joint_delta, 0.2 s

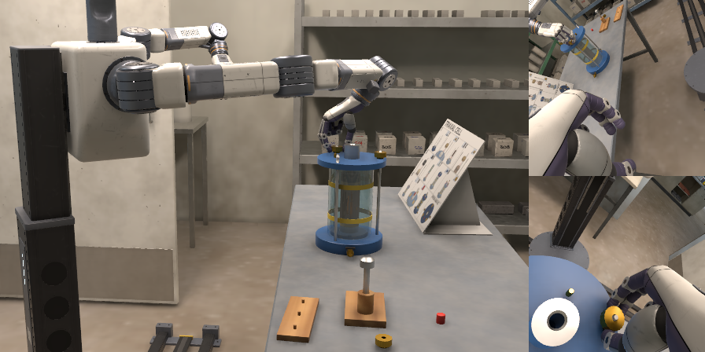R joints 94 18 -100 36 130 -109 -122, 616 -178 249, 0 0 -100, -82 58 0, 23, tips 14 27 124, 24 66 125, 6 64 125, -10 40 64, -21 39 57. L joints 110 53 -114 45 140 -102 -101, 565 457 330, 0 0 -100, 11 99 0, 39, tips 15 -20 125, 23 -73 125, 7 -74 125, -10 -40 66, -21 -39 59. Torso joints 734. Base. Camera -369 -1624 577, 46 86 -23, 88 -47 0

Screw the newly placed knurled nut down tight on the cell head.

R515628498684551710790485t502509498i500494499m500495499r500500497l501501498 L502500500502500500501499t500500500i500500500m500500500r500500500l500500499 B500500500
